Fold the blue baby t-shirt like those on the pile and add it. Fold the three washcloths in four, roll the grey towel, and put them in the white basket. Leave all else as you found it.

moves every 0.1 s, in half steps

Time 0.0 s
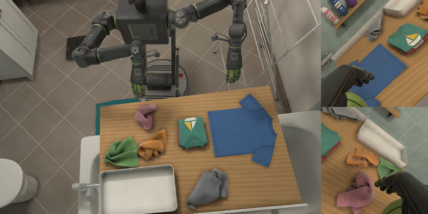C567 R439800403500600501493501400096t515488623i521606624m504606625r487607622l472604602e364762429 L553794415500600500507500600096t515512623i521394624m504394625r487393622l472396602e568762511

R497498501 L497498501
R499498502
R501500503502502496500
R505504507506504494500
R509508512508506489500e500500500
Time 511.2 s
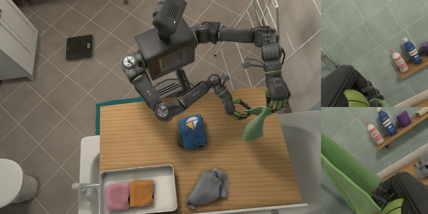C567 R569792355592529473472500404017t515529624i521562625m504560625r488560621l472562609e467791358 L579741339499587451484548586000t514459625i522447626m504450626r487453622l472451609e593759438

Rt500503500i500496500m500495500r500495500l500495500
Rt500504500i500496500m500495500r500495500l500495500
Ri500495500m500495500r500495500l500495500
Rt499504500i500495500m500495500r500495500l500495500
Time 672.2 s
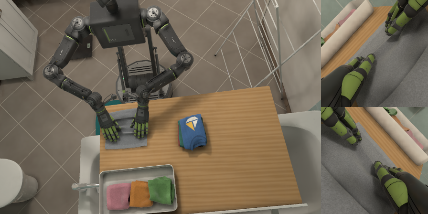C567 R384849363500600501538501407028t555604574i526641600m505653602r482645598l460623585e309791425 L430849367500600500522500598030t556396574i526357597m504346602r482355598l460377585e496801438

hold
hold
R499498502
Lm500501501
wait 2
R499500502 Lm500502501
hold
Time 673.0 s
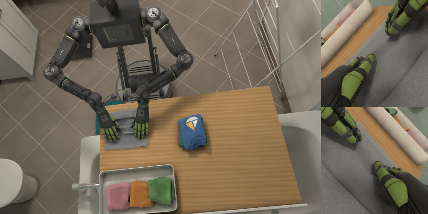C567 R384850363500600500538500407028t555604574i526641600m505653602r482645598l460623585e309791425 L430849367500600499522501598030t556396574i526357597m504346601r482355598l460377585e496801439

hold
hold
R502500501 L499500502m500501502
Rm499500501 L499502502
R499500502
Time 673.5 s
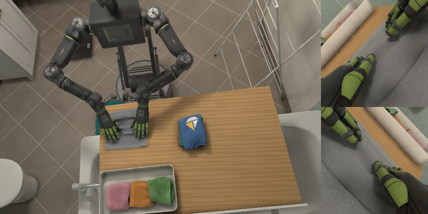C567 R384850363500600500538500407029t555604574i526641600m504654601r482645598l460623585e309791425 L430849367500600499521501598030t556396574i526357597m504346601r482355598l460377585e496801438

R499500502
hold
L502500501m500502503
hold
R501500503 L501502503
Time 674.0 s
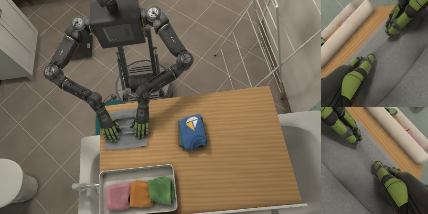C567 R384850363500600500538500407029t555604574i526641600m504654601r482645598l460623585e309792425 L430849367500600499522501598030t556396574i526357597m505346601r482355598l460377585e496801439

R499502502 L501504503m500503503
Rm500499502
hold
Ri501503496 Lm500504504
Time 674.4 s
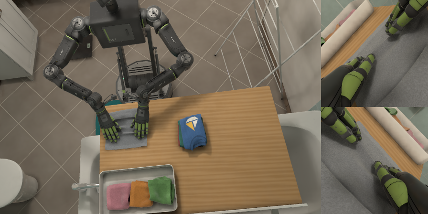C567 R384851363500600500538500407029t555604574i526641600m504655601r482645598l460623585e309792425 L430850367500600498522502598030t556396574i526357597m505345601r482355598l460377585e496802439

Ri501504495m500499501
R501502503
Ri500503497m500499500 Lm499504505
R501502503m500497503
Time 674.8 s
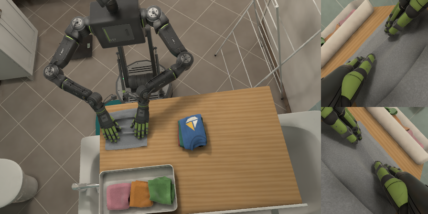C567 R384851363500600500538499407031t555604574i527644597m504655600r482645598l460623585e309792425 L430850367500600498522502598030t556396574i526357597m505346600r482355598l460377585e496802439

Ri500501498m500496504 Lm499505506
Ri500500499
Ri500499501m500495505
Rm500495505
R500502500m500495506 Lm500505506
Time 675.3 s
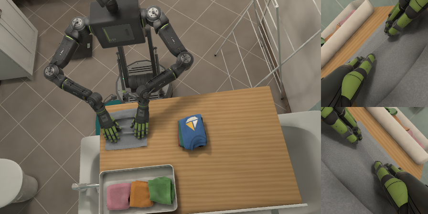C567 R384851363500600499538499407030t555604574i527644597m504654600r482645598l460623585e309792425 L430849367500600498522502598030t556396574i526357597m504346601r482355598l460377585e496802439

R500502496 L501502498
R500502491 L501502494m500506506
R500502487m500496505 L502502492
R501504485 L502504492
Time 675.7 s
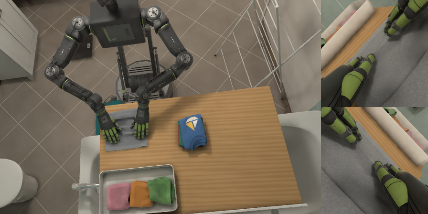C567 R385851361501600499538499407030t555604574i527643597m505654602r482645598l460623585e310792425 L430849365500600498522502598029t556396574i526357597m505348603r482355598l460377585e495802438

R500504487 L502504492e491490491
R500502487 L502504492m499503503e490490490
R500502487m499495505 L501504494m498503503
R500502487 L499504493
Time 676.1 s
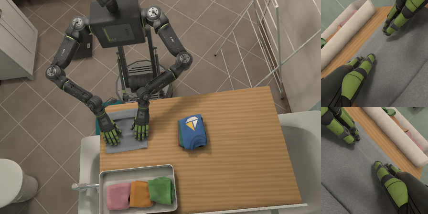C567 R385851357501600499538498408030t555604574i527643597m505653602r482645598l460623585e312792424 L430849363500600498522502598029t556396574i526357597m505347602r482355598l460377585e495800438

R500504487 L500504491
R500504487 L501502494m499503504
L501502498
hold
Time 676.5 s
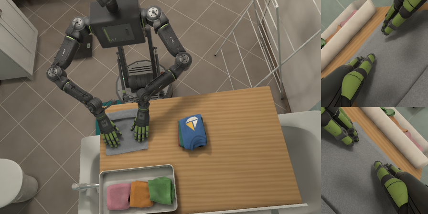C567 R385851355501600499538498407029t555604574i527643597m505653602r482645598l460623585e314792423 L431849362500600498522502598029t556396574i526357597m504346602r482355598l460377585e494800437

Rm498497504 L500502500
hold
R499502502 L501500503
R499492506500500500500 L500492504500500500500
R498480512495500497500 L500480509495500502500m500504504
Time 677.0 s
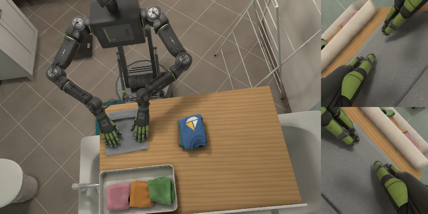C567 R385850356501600497538497408029t555604574i527643597m503651604r482645598l460623585e313792424 L431849362500600497522503598028t556396574i526357597m504348604r482355598l460377585e494800437

R498472521493500496500 L498474517492500502500
R498472529490500497500m501501498 L497474523490500501500m500499499
R500480538487500495500m501503496e472494514 L495480534487500502500m501497497
R498486549485498494500e464502521 L493486542484502505500m501497497
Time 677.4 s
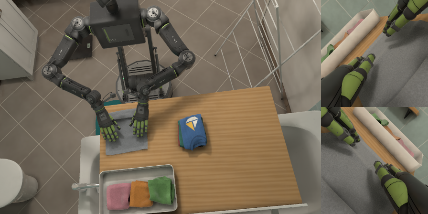C567 R385845362505599488538487408029t555604574i527643597m504652603r482645598l460623585e307791427 L430844368498599488522513597029t556396574i526357597m504348604r482355598l460377585e499800440

R499490556483498493500e461514527 L491490550484502505500
R501494562483498493500e465518527 L490492556484502505500m500499499
R501498562483496493500 L492496557481502506500
R499500561483496493500 L493500555482502504500
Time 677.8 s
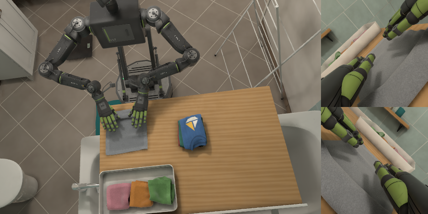C567 R385844375511596475539473412029t555604574i527643597m504653602r482645598l460623585e299795433 L428843379494596474522527594029t556396574i526357597m504347602r482355598l460377585e505805446

R497504555488498493500 L492502553486502504500
R498506551491500495500 L494504549489502503500
R498508549492500498500 L495508547492500502500e511512517
R497510548492500498500 L495510547495500502500
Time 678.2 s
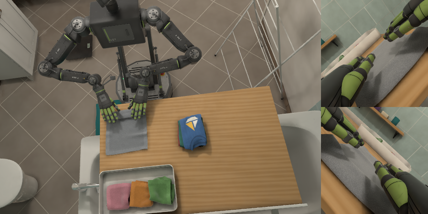C567 R385846386514594468538465414029t555604574i527643597m504653602r482645598l460623585e294800438 L426844389492594466522535591029t556396574i526357597m504347602r482355598l460377585e508809452

R497512548493500496500 L495510547493500501500
R497512544495500497500 L496510546493500501500
R499506527496500498500 L498506529495500502500
hold
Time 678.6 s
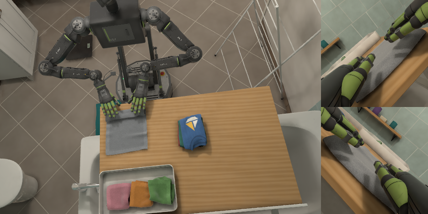C567 R384848393516592464537461416029t555604574i527643597m504653602r482645598l460623585e291804442 L425846396491592462522539589029t556396574i526357597m504347602r482355598l460377585e510813456

hold
hold
hold
hold
R499508502e501498498 L501508503
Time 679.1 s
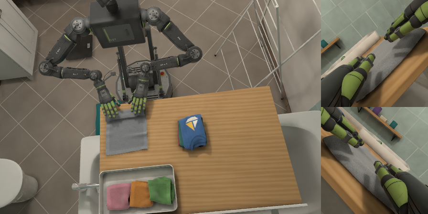C567 R384848393516592465537461416029t555604574i527643597m504653602r482645598l460623585e291804442 L425847396491592462522539589029t556396574i526357597m504347602r482355598l460377585e510813456

R498520499 L501518503
R499524497 L502524501
R497522496 L502522501
R498518499 L501518503
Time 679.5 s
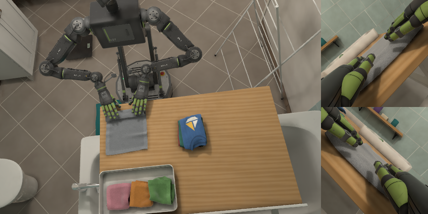C567 R384853392516592465537461416029t555604574i527643597m504653602r482645598l460623585e292806443 L426851396491592462522539589029t556396574i526357597m504347602r482355598l460377585e510815457

R500512500 L502512501
R502510501 L500510500
R501510498 L500510500
R501506494 L500506496
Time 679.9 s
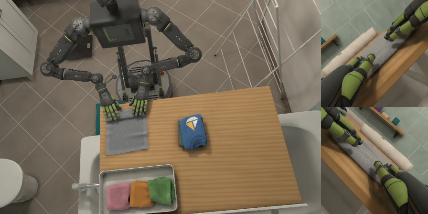C567 R384855391516592465537461416029t555604574i527643597m504653602r482645598l460623585e292807443 L426854396491592462522539589029t556396574i526357597m504347602r482355598l460377585e509817458

R501500489 L501500489
R500496487 L501496485
R500496487 L500496487
R502496488 L502498488
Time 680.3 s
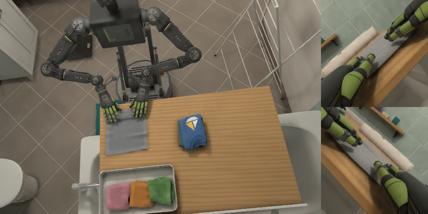C567 R384856388516592465537461416029t555604574i527643597m504653602r482645598l460623585e293807442 L426855393491592462522539589029t556396574i526357597m504347602r482355598l460377585e509816457

R502498488 L502498488
R500498487 L502498488e498490492
R500498487 L500498487
R500498487 L500498487
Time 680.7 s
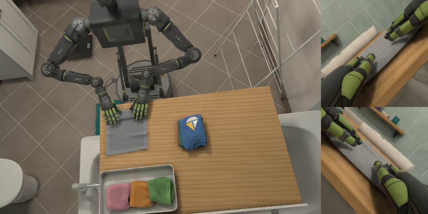C567 R384856385516592465537461416029t555604574i527643597m504653602r482645598l460623585e294807441 L426855390491592462522539589029t556396574i526357597m504347602r482355598l460377585e508815456

R502498488 L500498487
R502498488 L502498488
R502498488 L502498488
hold
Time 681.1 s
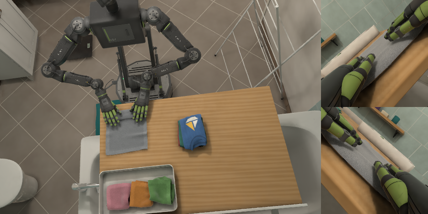C567 R385856382516592465537461416029t555604574i527643597m504653602r482645598l460623585e295807440 L427855386491592462522539589029t556396574i526357597m504347602r482355598l460377585e508815455

hold
R499496502
hold
R500498500
R500502500 L500502500
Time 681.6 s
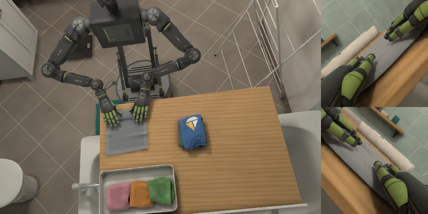C567 R385856381516592464537461416029t555604574i527643597m504653602r482645598l460623585e295807440 L427855386491592462522539589029t556396574i526357597m504347602r482355598l460377585e508815455

R502506501498500499500 L501506498
R502506501e501502498 L500506500497500501500
R500506500498500499500e501500498 L500506500
R500502496 L500502496497500501500
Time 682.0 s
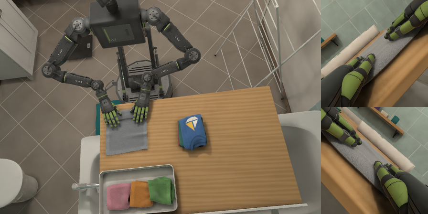C567 R385858381517592463537460416029t555604574i527643597m504653602r482645598l460623585e295807440 L427857385491592461522540589029t556396574i526357597m504347602r482355598l460377585e508816455

R500500491498500499500 L500498491
R502498488 L501498489
R502498488 L502498488
R501496489 L501498489
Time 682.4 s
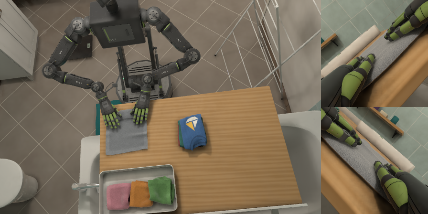C567 R385858378517591463537459416029t555604574i527643597m504653602r482645598l460623585e296807440 L427857382490591460522541589029t556396574i526357597m504347602r482355598l460377585e507816455

R501496489 L501498489
R501498489 L501498489
R501498489 L499498488
R501498489 L499498490
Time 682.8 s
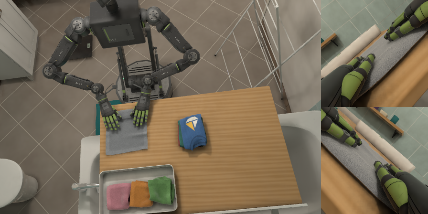C567 R385858375517591463537459416029t555604574i527643597m504653602r482645598l460623585e297807439 L427857380490591460522541589029t556396574i526357597m504347602r482355598l460377585e506816454

R500498491 L500498491
R500498496
hold
hold
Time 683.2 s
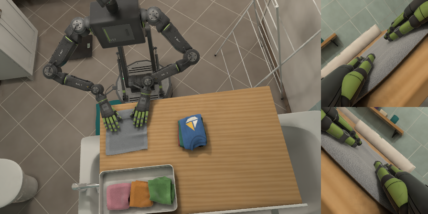C567 R386858374517591463537459416029t555604574i527643597m504653602r482645598l460623585e297807438 L427857379490591460522541589029t556396574i526357597m504347602r482355598l460377585e506815453

R500480504 L501480503
R501462507 L502462505
R500454509 L500454509e507472490
R499452511 L499452511
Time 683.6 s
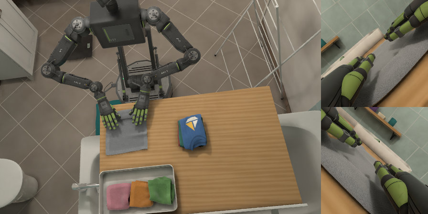C567 R385850375517591463537459416029t555604574i527643597m504653602r482645598l460623585e296804438 L427849380490591460522541589029t556396574i526357597m504347602r482355598l460377585e507812452

R501448512501508494500e493478496 L499448511501492507500
R501446514501516485500e494486499 L498446512499482515500
R500444516501518482500e495492502 L497444514499478518500
R502442517503518481500e496492500 L496442516499478518500
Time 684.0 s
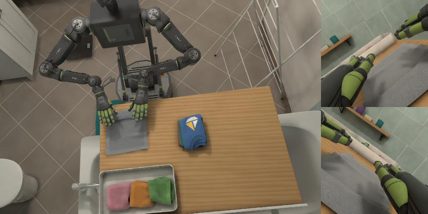C567 R386838378522590462523457413029t555604574i527643597m504653602r482645598l460623585e295801438 L426837382486590458506543590029t556396574i526357597m504347602r482355598l460377585e507810451

R502442517503518481500e499492497 L496442516499478518500
R502446517502516483500 L497446514498480517500
R501466510500510491500 L498464508499488511500
hold
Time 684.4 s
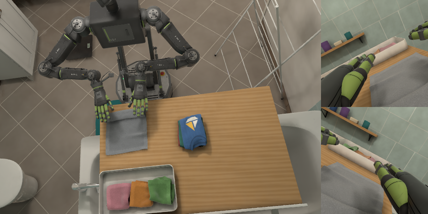C567 R386830380527588461510457410029t555604574i527643597m504653602r482645598l460623585e295799437 L425828384482588456491543590029t556396574i526357597m504347602r482355598l460377585e505810449

R502496501
R499498502500500500500
hold
R501498503 Lt510508504i499504505m500502502
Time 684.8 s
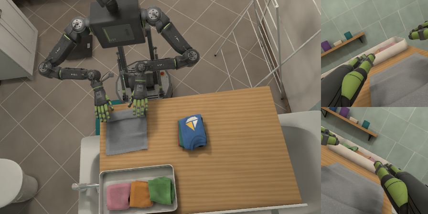C567 R386829380527588460510457410029t555604574i527643597m504653602r482645598l460623585e295799437 L425828384482588456491543590029t556396574i526357597m504347602r482355598l460377585e505810449

L501498503t522533521i498513514m500512511r501505506l501501502
Lt514563538i496529523m500527518r503516514l503503505
Lt480585545i496530521m500536518r504523518l507510511
Lt441585530i497520512m499531512r504529517l510516515
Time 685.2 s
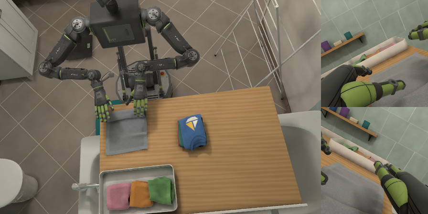C567 R386829380527588460510457410029t555604574i527643597m504653602r482645598l460623585e295800437 L425828384482588456491543590071t563469619i522386621m504379622r486374614l465384593e505810449

Lt450556512i498512505m499518505l508511510
Lt467529499m500510502r501513505l504506505
Lt488511497r500506502l502504503
Lt493504499
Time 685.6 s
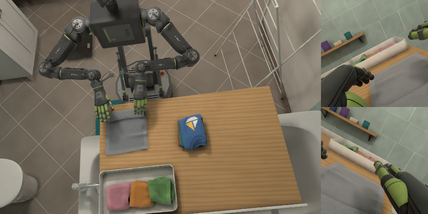C567 R386829380527588460510457410029t555604574i527643597m504653602r482645598l460623585e295800437 L425828384482588456491543590096t517511623i521394624m504393626r487392622l471394601e505810449

hold
hold
Rt511492504i499495505m500498502
Rt523467520i497485515m500488511r501494505l501499502
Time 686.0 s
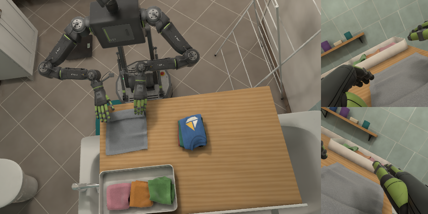C567 R386829380527588460510457410032t561600577i526640600m504652603r482645598l460623585e295800437 L425828384482588456491543590096t515512623i521394624m504394626r487393622l472395602e505810449

Rt514438538i496476520m500476518r503482515l504494508
Rt480415544i496469520m500464518r504478517l508488513
Rt441415530i497478513m500467512r504476515l509486513
Rt450444512i498487506m500479505r502484508l507491508
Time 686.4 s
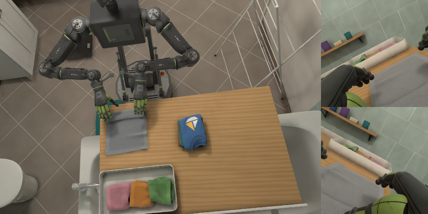C567 R386829380527588460510457410090t537505626i522609623m504612624r487618618l469610598e295800437 L425828384482588456491543590096t515512623i521394624m504394626r487393622l472395602e505810449

Rt466471499m500491502r501485506l504494504
Rt489489497r501491503l502496503
Rt493496498
hold
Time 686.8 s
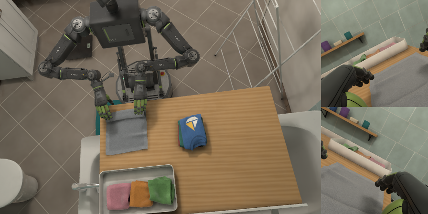C567 R386829380527588460510457410096t516488623i521606624m504607625r488607622l472604602e295800437 L425828384482588456491543590096t515512623i521394624m504394626r487393622l472395602e505810449

hold
hold
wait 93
R500498500500498500500t500518502i500484502m500489500r500489500l500492504 L500498504500498500500t500485501i500516501m500511499r500511500l500508504
R500500500t500519502i500483502m500488500r500488500l501491505 L500500504500496500500t500484501i500517501m500512499r500512500l500509505
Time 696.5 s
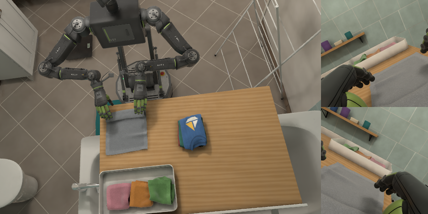C567 R386830380527588461510457410087t515497624i521597625m504601626r488600622l472600605e295799437 L425828385482588456490543590087t515504624i521404625m504400625r487399622l472400604e505810449

R500502500502498501500t500516501i500486501m500489500r500489500 L499502502502496501500t500486501i500515501m500511500r500510499
Rt500512500i500489500m500489500r500488500l500494503 L499502502t500488500i500513500m500513500r500510499l500506503
R499502502503500499500t500512500i500490500m500488500r500488500l500492503 L501502503503500499500t500487500i500513500m500512500r500511500l501510503
R501504503t500505500i500490500m500488500r500488500l500491502 L501504503t500489500i500505500m500512500r500512500l501511502
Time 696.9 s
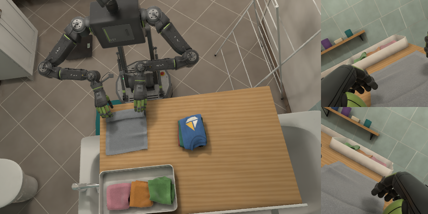C567 R386831380528588463511458410055t515514624i521582626m504586626r488585622l472590609e295799437 L425829385483589457489542590054t515487625i521421625m504416625r487413622l473411609e504811448

R501504503t500503500i500496500m500489500r500490500l500487501 L502506501t500497500i500504500m500506500r500512500l500513501
R502506501502500501500t500502500i500496500m500495500r500495500l500495500 L500506500502500501500t500498500m500505500r500505500l500505500
R500506500m500496500r500496500l500496500 L502506501t500502500i500501500m499500500r500504500l500504500
R499506502i500497500l500498500 L501506503t500491499i500505500m500502500l500502500
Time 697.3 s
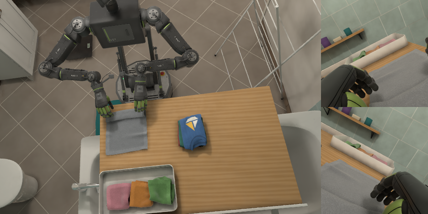C567 R386832380528589463511459409047t515516624i521577626m504578626r488578622l472582609e295800437 L425831385482589458489541591048t515485625i521423625m504421625r487421622l473419609e504811449

R499508502502500501500t501513498i500492499m500495499r500499500l500497500 L501508503502500501500t500498500i500501500m500503500
R499508502t500504499i500497499m500498499 L499508502t501487498i500507499m500505499
R501508503t500498500i500502500m500500499 L500508500t500502500i500498500m500502500
R501510503t500494501m500502500 L499508502503500499500
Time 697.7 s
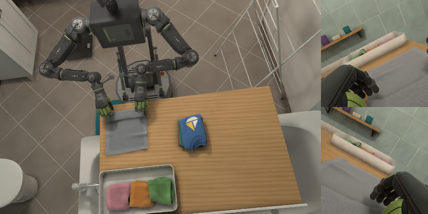C567 R386834380527589464511460409041t515520624i521575625m504576625r488577622l472579609e295801438 L425833384482589459489540591038t516478624i521426625m504424625r487423622l472421609e504812449

R502510501503500499500 L501508503
R500510500 L501510503
R501510503502500501500 L502512501502500501500
R501510503 L500510500t500501500
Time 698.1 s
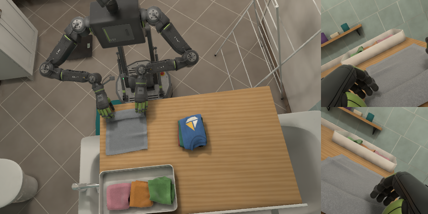C567 R386837380527590466511462408044t515518624i521576626m504577625r488577622l472579609e295802438 L425836385482590461489538592043t515482624i521424625m504424625r487423622l472421609e504813450

R499510502502500501500 L499510502
R499512502 L501512503
R499514502 L501512503502500501500e502498501
R502512501503500499500 L501512503
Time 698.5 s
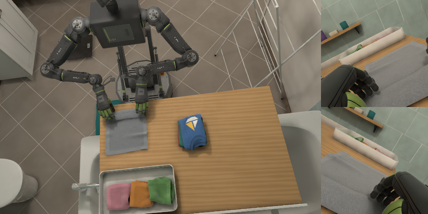C567 R386841380527590467511463408044t515518624i521576626m504577625r488577622l472579609e295803438 L425839385482590461488537592044t515483624i521424625m504424625r487423622l472421609e504814450

R502512501 L500512500503500499500
R501512503 L500512500
Re501496498 L499508502
R499506502
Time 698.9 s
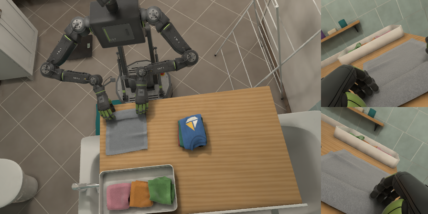C567 R386842380527591468511464408042t515519624i521576626m504577625r488577622l472579609e296804438 L425841385482591462489536592043t515481624i521424625m504424625r487423622l472421609e504815451

hold
Rt500497501
Lt500502501
R500502500t499496501 L502500501
R500500500t499496500 L502498501t500503501
R500498500 L500498500
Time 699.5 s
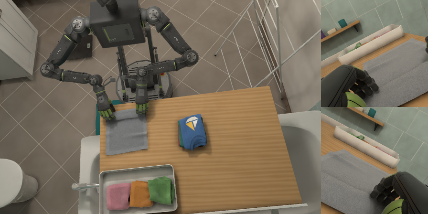C567 R386842380527591468511464407043t515519625i521576626m504577625r488577622l472579609e296803438 L425841385482591462489536593043t515482625i521424625m504424625r487423622l472421609e504814451

Rt499496500
hold
R501500503
Rt499503500i500495500m500496501r500495500l500496500 Lt500495500i500505500m500505500r500505500l500505500
Rt500504500
